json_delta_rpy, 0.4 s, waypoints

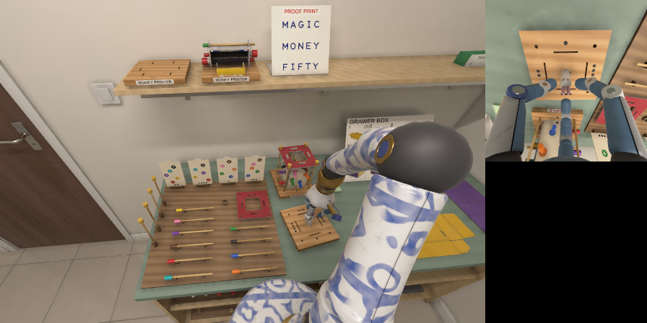R 450 -125 895, 3 2 -100, 29 96 3, 35, tips 0 -26 147, 22 12 147, -22 12 146. Base. Head -2 43. Camera 23 149 1564, 73 -2 -68, -3 -100 0

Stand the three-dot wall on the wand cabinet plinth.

{"arm": {"position": {"x": 90.0, "y": 92.4, "z": 70.3}, "rotation": {"roll": 0.9, "pitch": -9.0, "yaw": -4.5}, "index": {"index_x": 0.3, "index_y": 0.2, "index_z": 0.0}, "middle": {"middle_x": -0.4, "middle_y": 0.1, "middle_z": 0.0}}, "base": {"forward": -0.1, "left": -0.1, "turn_left": 0.0}}
